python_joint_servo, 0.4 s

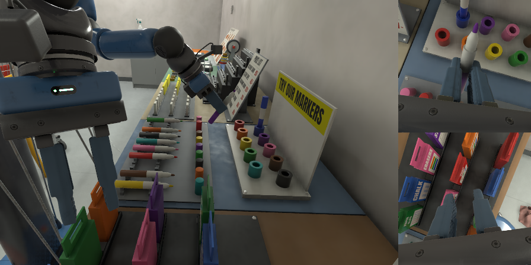R joints 19 -17 130 -17 -93 -143, 352 -379 175, 22 -38 -90, -86 -50 0, 27. L joints -30 -1 99 -28 -66 -139, 526 66 114, 65 11 -75, 13 -99 -4, 15. Torso joints 802. Base. Camera 453 -544 346, 2 88 -47, 100 0 5
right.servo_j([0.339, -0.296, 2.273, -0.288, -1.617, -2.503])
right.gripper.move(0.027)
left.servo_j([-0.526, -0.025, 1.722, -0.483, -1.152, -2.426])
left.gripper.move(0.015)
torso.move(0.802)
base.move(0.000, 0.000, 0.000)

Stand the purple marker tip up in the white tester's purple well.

right.servo_j([0.339, -0.295, 2.271, -0.288, -1.617, -2.503])
left.servo_j([-0.560, 0.092, 1.417, -0.888, -0.840, -2.046])
left.gripper.move(0.000)
